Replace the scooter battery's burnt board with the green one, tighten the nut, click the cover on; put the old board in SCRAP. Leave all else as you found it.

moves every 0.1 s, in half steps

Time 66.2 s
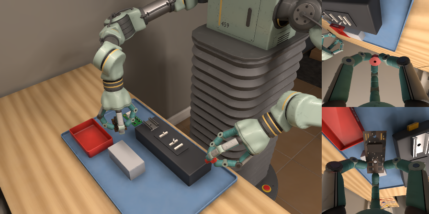C539 R458658415503598480597492475033t500471633i525514633m486509632e458604496 L530646373422562494559570460021t500517646i516491646m484488646e647615376

R366500535485534495500
R368500533484534497500
R372502532485532495500
R397516527487526497500
R426530521491518498500 Li486503494
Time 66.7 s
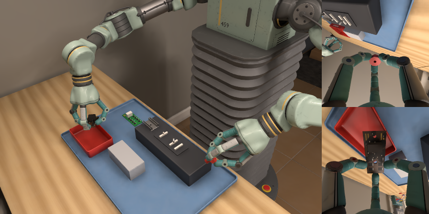C539 R433659421501596471589486456033t500471633i525514633m486509632e455606505 L530646373422562494559570460021t500517646i516491646m484488646e647615376

R460538513
R481536507497506500500
R495524503
hold
hold
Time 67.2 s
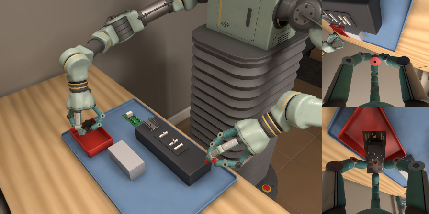C539 R429666422500595469587485453033t500471633i525514633m486509632e456609506 L530646373422562494559570460021t500517646i516491646m484488646e647615376

hold
R503508503
R506518502501502498500
R506534502503504497500
R506544502
R504546501500504497500
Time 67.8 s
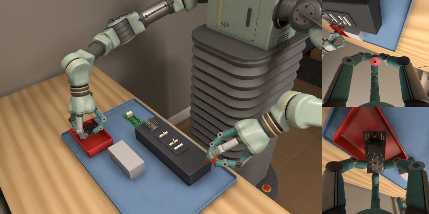C539 R430670422501595470586484452033t500471633i525514633m486509632e457612505 L530646373422562494559570460021t500517646i516491646m484488646e647615376

R503538503
R503528503
R502522504t500503498i498497498m502498498
Rt500501500i499499500m501499500
R500504503t500499501i501500500m499500500
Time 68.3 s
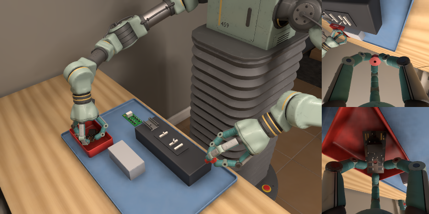C539 R430677422501595470585483451034t500471632i525514633m485509632e459615504 L530646373422562494559570460021t500517646i516491646m484488646e647615376

Rt500498503i502501500m498501500
Rt500497504i503502500m497502500
Rt500496506i504503502m496503500
Rt500496505i504503504m488507502 Lt501494498
Rt500497501i503502503m487507504
